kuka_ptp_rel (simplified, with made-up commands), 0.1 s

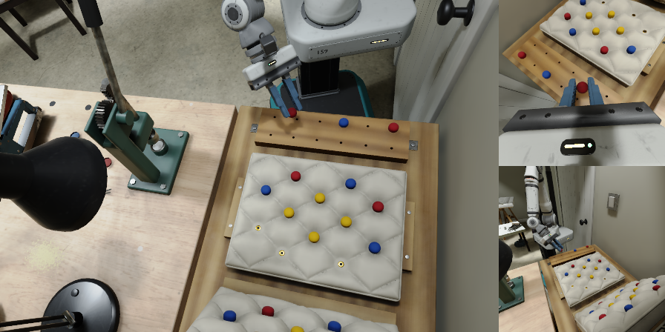R joints 45 10 141 80 43 43, 433 -157 72, 66 30 -69, 41 -91 -1, 21. Torso joints 476. Camera 888 -179 738, -44 -11 -89, 9 98 -16

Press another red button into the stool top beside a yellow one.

PTP_REL {A1 -0.90, A2 1.80, A3 -3.25, A4 -0.43, A5 -0.62, A6 2.27}
GRIP(0.4)
